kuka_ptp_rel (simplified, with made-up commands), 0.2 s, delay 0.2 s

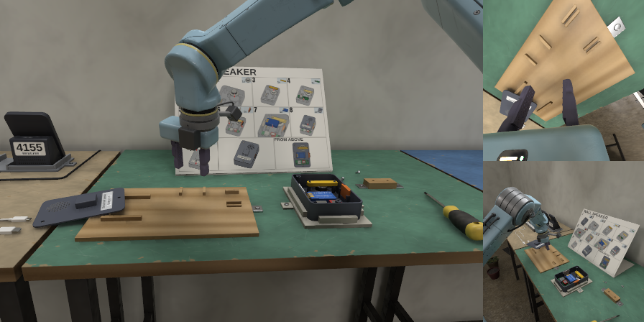R joints 13 48 47 92 -69 64 -98, 630 132 889, 17 -7 -98, -72 -69 -8, 48. Torso joints 458. Base. Camera 79 264 1091, 89 -34 -31, -35 -94 3

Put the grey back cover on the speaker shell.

PTP_REL {A1 -7.76, A2 3.24, A3 -1.86, A4 -8.32, A5 -2.77, A6 3.75, A7 -12.02}
